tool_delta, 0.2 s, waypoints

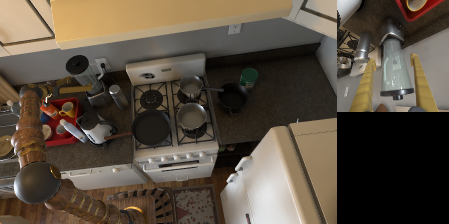R -659 1079 772, 31 70 64, -90 0 43, 140. Camera 1356, -9 89 45, 99 11 0

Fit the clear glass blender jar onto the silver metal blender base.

R513500475501518501500
